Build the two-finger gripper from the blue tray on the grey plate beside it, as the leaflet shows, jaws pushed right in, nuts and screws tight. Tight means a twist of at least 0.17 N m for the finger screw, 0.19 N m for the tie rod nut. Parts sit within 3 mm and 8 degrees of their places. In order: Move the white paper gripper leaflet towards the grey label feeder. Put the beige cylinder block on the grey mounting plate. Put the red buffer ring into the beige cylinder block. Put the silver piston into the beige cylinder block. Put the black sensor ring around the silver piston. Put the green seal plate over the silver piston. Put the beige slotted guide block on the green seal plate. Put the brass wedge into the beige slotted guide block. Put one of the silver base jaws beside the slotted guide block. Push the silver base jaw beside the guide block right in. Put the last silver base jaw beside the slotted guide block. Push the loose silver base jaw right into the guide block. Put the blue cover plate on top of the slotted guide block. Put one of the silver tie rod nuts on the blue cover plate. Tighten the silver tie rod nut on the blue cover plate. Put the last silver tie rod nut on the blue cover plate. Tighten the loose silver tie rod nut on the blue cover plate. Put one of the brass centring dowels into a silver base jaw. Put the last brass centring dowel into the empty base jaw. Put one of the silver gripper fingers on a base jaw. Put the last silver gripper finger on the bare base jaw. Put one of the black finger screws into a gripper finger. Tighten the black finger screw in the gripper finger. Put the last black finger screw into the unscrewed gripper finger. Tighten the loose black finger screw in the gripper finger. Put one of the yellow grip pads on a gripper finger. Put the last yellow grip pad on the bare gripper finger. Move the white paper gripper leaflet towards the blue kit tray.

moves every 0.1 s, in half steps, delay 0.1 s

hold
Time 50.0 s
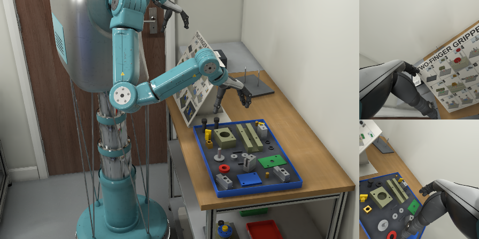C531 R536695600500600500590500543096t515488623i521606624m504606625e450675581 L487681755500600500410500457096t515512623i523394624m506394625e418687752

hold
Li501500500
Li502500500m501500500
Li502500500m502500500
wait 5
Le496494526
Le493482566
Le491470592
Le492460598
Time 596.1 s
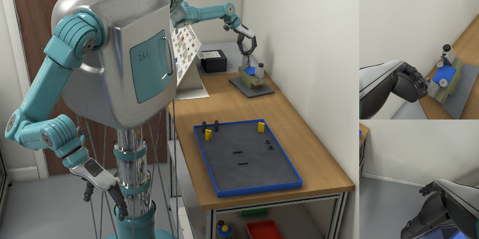C531 R445695476500600500586500449096t515488623i521606624m504606625e382676536 L571716769500600500400500506015t516467624i524438625m506438625e496656727

Lt500481493i498510497m500508496
Lt501478492i498511497m500510496
Lt501477491i498512496m500511495
hold
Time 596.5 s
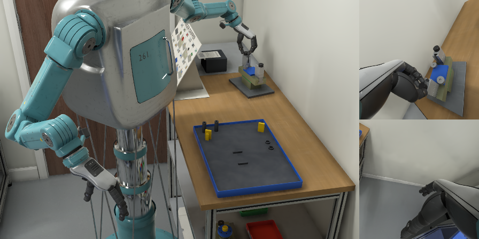C531 R445695476500600500586500449096t515488623i521606624m504606625e382676536 L571716769500600500404500527014t516467624i524438625m506438625e504651727

L502500500500496500500t500486495i499507497m500507497
L500500500500484500500t500497500i500501500m500501500
L500500500500462500500t500501500i500499500m500499500
L498500500500436500500t500501500i500498500m500498500
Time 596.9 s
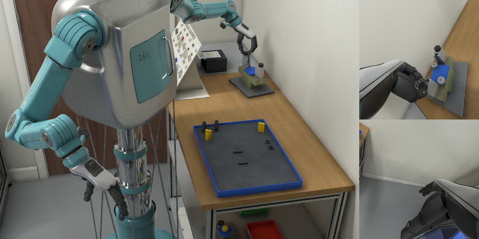C531 R445695476500600500586500449096t515488623i521606624m504606625e382676536 L571716769500600500403500522016t515468624i524437625m506438625e502652727

L498500498500418500500t501501500i500498500m500498500e434556475
L500500498500410498500t501502500i500497500m500497500
L502500500500406498500e479552461
L502500498500402498500
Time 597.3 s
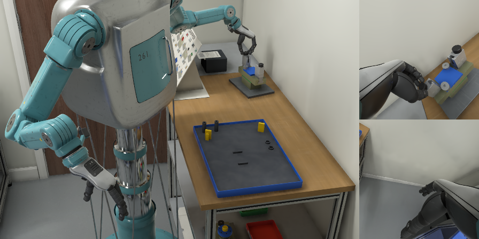C531 R445695476500600500586500449096t515488623i521606624m504606625e382675536 L571716769500600500408500461022t516471624i524434625m506435625e488664721

L502500498500392500500t500502500m500499500
L502500500500384500500
L502500500500380500500
L500502500500380502500t499501500
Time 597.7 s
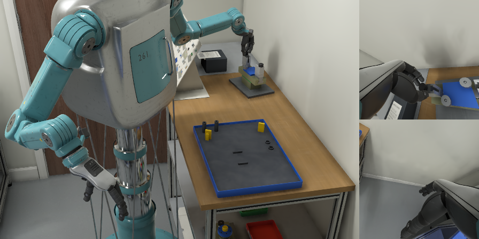C531 R445695476500600500586500449096t515488623i521606624m504606625e382675536 L571716769501600500463500407025t516473624i524433625m506433625e499672711

L502500500500382502500
L500500500502396502500
L498498498502438502500
Lm500499500
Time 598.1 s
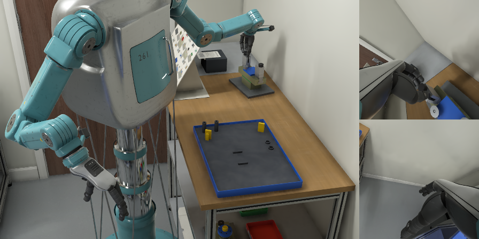C531 R445695476500600500586500449096t515488623i521606624m504606625e382675536 L572716769501600500538500408025t515473624i524433625m506433625e519666706

L498500500500496502500
hold
hold
hold
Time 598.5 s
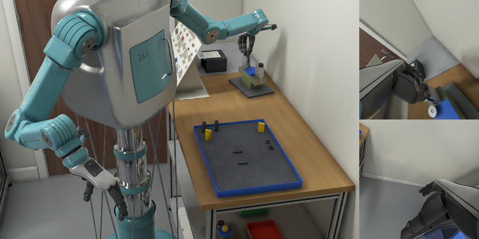C531 R445695476500600500586500449096t515488623i521606624m504606625e382675536 L572716769500600501542500409026t515473624i524433625m506432625e520665706

hold
L498500500500504500500t500497500i500503500m500503500
L498502500498508500500t500495500i500504500m500504500
L500502500498516500500i500504500m500504500
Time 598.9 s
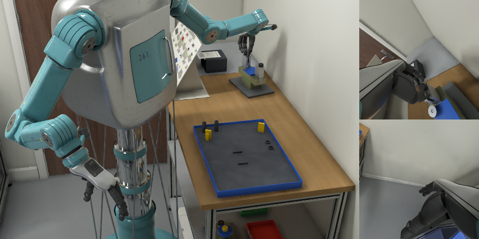C531 R445695476500600500586500449096t515488623i521606624m504606625e382675536 L571716769500600500540500409023t515472624i524434625m506434625e519666706

L500500500500530500500t500496500i500504500m500504500
L500500500500564500500t501491498i499504499m500503499
L498502502500596500500t502477491i498510496m500509495e401530526
L498502502500612500500t504468485i497515494m500514493
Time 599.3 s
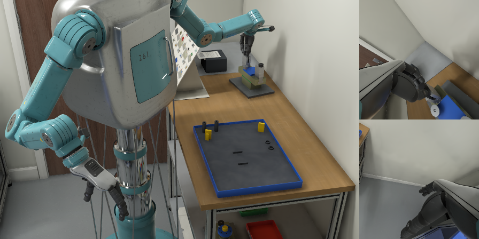C531 R445695476500600500586500449096t515488623i521606624m504606625e382675536 L572716769500600500516500401017t515469624i524437625m506437625e512670707

L498500502500614500500t503471487i498514495m500513494
L500500502500616500500t503469486i498517494m499515493
L500500502498614500500
L498500502498606498500t502471487i497516494m499514494
